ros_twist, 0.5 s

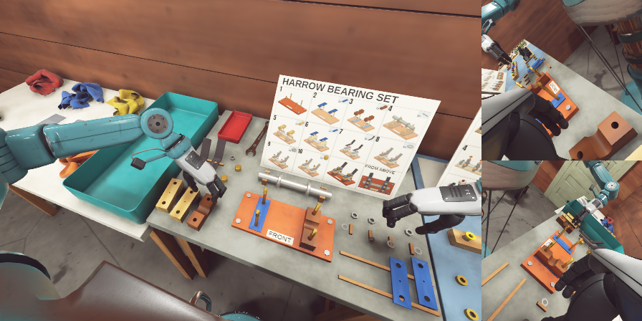R 427 -234 143, 0 0 -100, -1 100 0, 40, tips 15 19 125, 21 74 126, 4 74 125. L 380 232 76, 0 0 -100, 6 100 0, 46, tips 15 -16 124, 22 -77 126, 4 -78 125. Base. Camera 126 28 564, 61 24 -75, 36 -93 0

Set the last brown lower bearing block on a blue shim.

right_twist: {linear: {x: 0.000, y: 0.000, z: 0.000}, angular: {x: 0.00, y: 0.00, z: 0.00}}
right_gripper: {position: 0.040}
right_thumb: {thumb_x: 0.000, thumb_y: 0.000, thumb_z: 0.000}
right_index: {index_x: 0.000, index_y: 0.000, index_z: 0.000}
right_middle: {middle_x: 0.000, middle_y: 0.000, middle_z: 0.000}
left_twist: {linear: {x: 0.001, y: 0.001, z: -0.073}, angular: {x: 0.02, y: 0.01, z: -0.04}}
left_gripper: {position: 0.047}
left_thumb: {thumb_x: 0.000, thumb_y: 0.000, thumb_z: 0.000}
left_index: {index_x: 0.000, index_y: 0.000, index_z: 0.000}
left_middle: {middle_x: 0.000, middle_y: 0.000, middle_z: 0.000}
cmd_vel: {linear: {x: 0.000, y: 0.000}, angular: {z: 0.000}}
